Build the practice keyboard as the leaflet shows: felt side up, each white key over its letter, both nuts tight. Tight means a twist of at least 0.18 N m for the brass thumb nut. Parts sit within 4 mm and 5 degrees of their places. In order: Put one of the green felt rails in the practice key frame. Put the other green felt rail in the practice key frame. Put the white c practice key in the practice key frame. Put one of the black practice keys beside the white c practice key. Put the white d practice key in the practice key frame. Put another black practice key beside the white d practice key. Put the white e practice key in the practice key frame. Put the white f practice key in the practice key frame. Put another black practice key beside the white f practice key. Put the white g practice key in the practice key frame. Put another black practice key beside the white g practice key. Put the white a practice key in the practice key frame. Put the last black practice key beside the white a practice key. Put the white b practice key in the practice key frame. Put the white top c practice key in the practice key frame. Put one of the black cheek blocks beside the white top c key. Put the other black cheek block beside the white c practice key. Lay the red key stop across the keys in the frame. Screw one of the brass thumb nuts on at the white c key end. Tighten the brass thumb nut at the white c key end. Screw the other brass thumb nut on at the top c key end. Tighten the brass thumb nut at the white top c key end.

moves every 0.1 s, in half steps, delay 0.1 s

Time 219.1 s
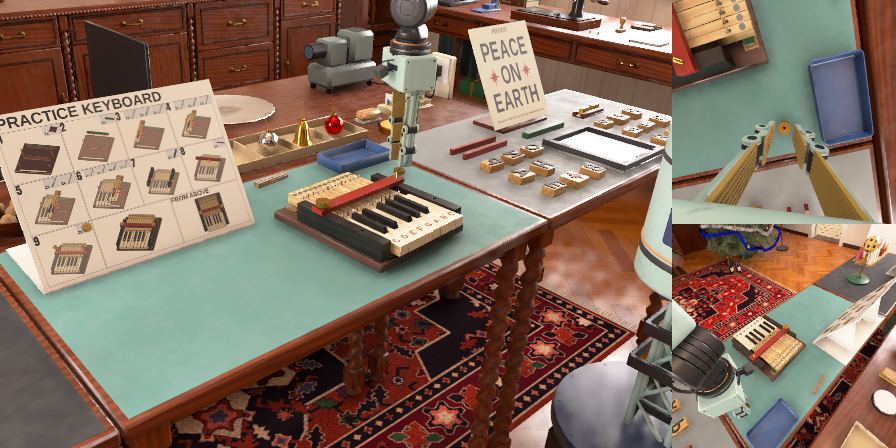C527 R543645622500600500464500593036e588452604

R500528500
R500522500
R500516500
R500506500
hold
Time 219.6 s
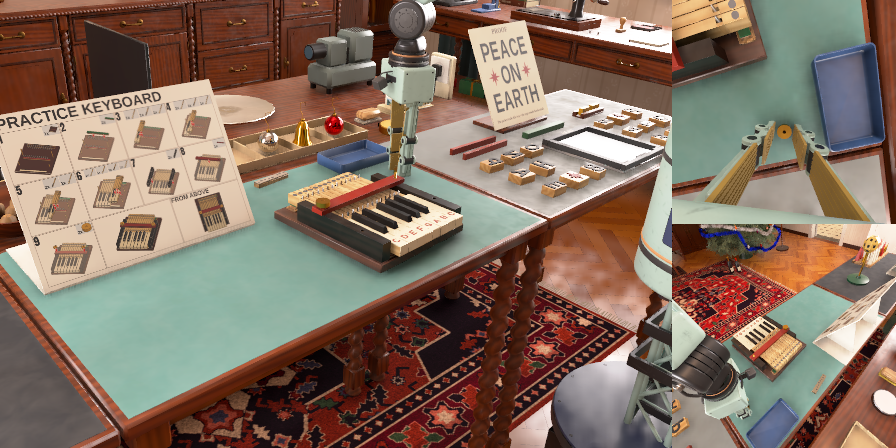C527 R543651622500600500464500593036e584457605

hold
hold
R500500500500500500464
hold
hold
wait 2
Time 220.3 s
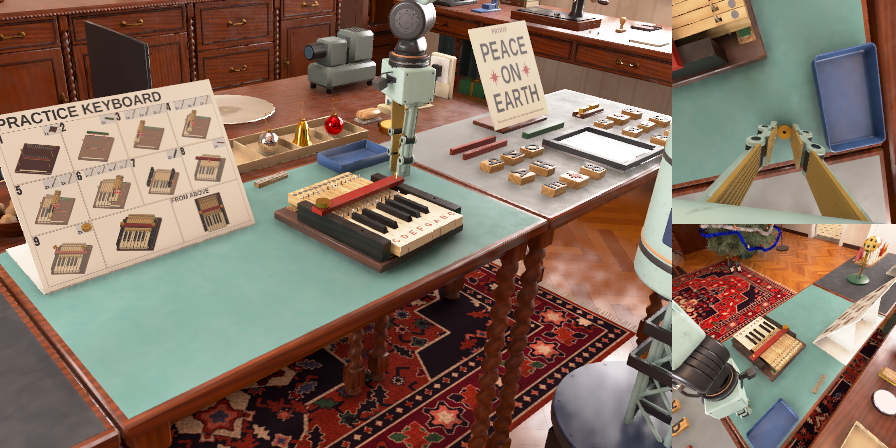C527 R542651622500600500464500593026e584457605

hold
R500490494500490500500
R497472484500476500500
R496458470502458500500
R493458458502442498500
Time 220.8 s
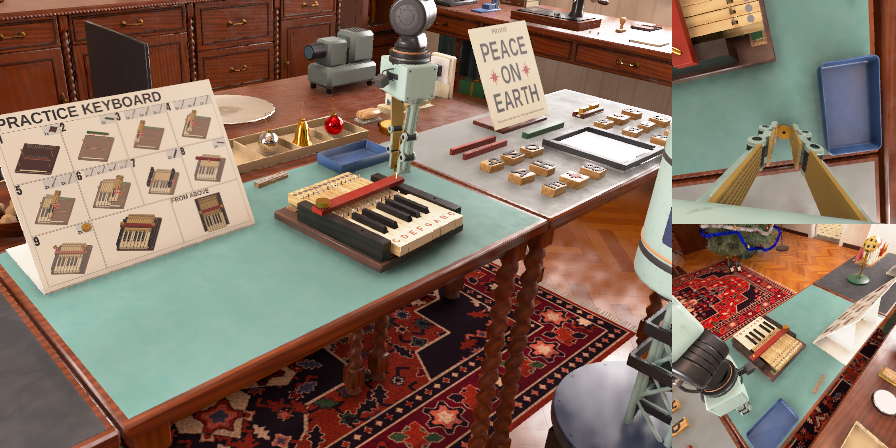C527 R542647620499600500454500589025e585455603

R492466450500432498500
R492470448498428498500
R492474450498430500500
R492476450498430500500
R494476450498430498500
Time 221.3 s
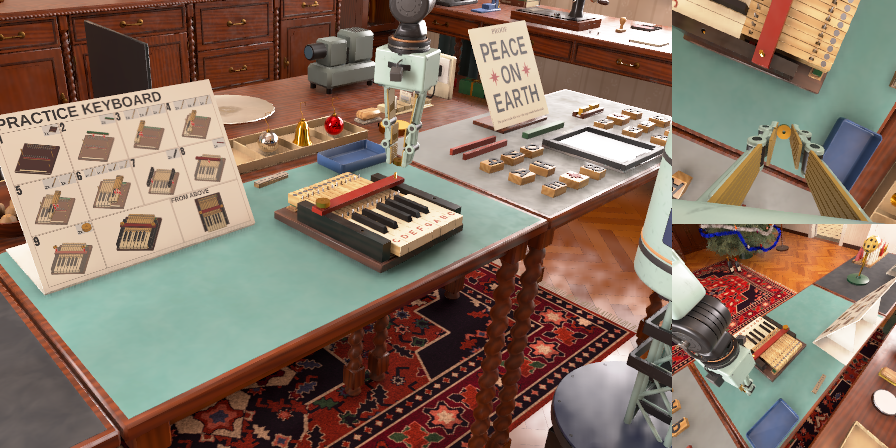C527 R540639607500600501411499546025e588448593

R494476450498430498500
R492478450498430500500
R490480451498430500500
R490480451498430500500
R492480450498430500500
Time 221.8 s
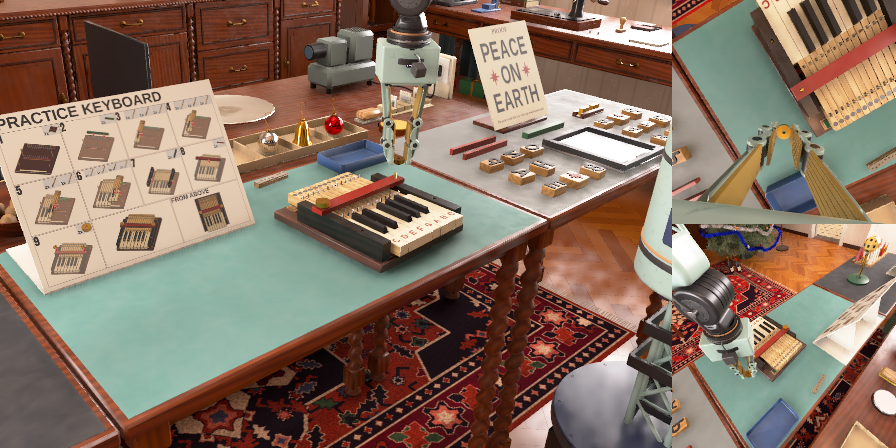C527 R538633595500600501401500483025e590443583

R494480450498430500500
R492482450500430500500
R492484452500430498500
R492484450498430498500
R493490454498436500500
